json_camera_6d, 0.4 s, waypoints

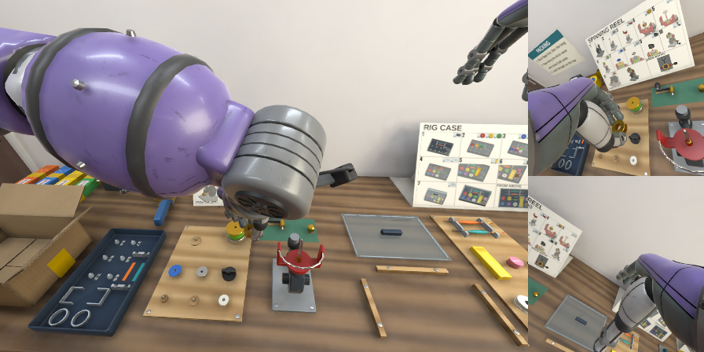R 347 -141 308, 0 82 57, 5 -57 82, 96, tips 15 -12 123, 21 106 124, 4 106 125, -13 107 122. L -23 90 356, 0 81 59, 43 53 -73, 18, tips 15 -30 124, 24 -63 125, 6 -64 124, -10 -43 56. Base. Head 3 34. Camera 515, 0 -83 -56
{"right": {"position": [0.347, -0.141, 0.308], "rotation": [-0.999, -0.028, 0.042, 0.051, -0.566, 0.823], "gripper": 0.096, "thumb": [0.015, -0.012, 0.123], "index": [0.021, 0.106, 0.124], "middle": [0.004, 0.106, 0.125], "ring": [-0.013, 0.107, 0.122]}, "left": {"position": [-0.023, 0.090, 0.356], "rotation": [0.901, -0.252, 0.353, 0.434, 0.530, -0.729], "gripper": 0.018, "thumb": [0.015, -0.030, 0.124], "index": [0.024, -0.063, 0.125], "middle": [0.006, -0.064, 0.124], "ring": [-0.010, -0.043, 0.056]}, "base": [0.000, 0.000, 0.000], "head": [0.050, 0.600]}

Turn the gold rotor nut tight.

{"right": {"position": [0.347, -0.141, 0.308], "rotation": [-0.999, -0.029, 0.042, 0.051, -0.566, 0.823], "gripper": 0.096, "thumb": [0.015, -0.012, 0.123], "index": [0.021, 0.106, 0.124], "middle": [0.004, 0.106, 0.125], "ring": [-0.013, 0.107, 0.122]}, "left": {"position": [0.037, 0.093, 0.356], "rotation": [0.744, -0.383, 0.547, 0.668, 0.442, -0.599], "gripper": 0.004, "thumb": [0.016, -0.040, 0.121], "index": [0.023, -0.058, 0.124], "middle": [0.006, -0.060, 0.123], "ring": [-0.010, -0.043, 0.056]}, "base": [0.000, 0.000, 0.000], "head": [0.051, 0.602]}
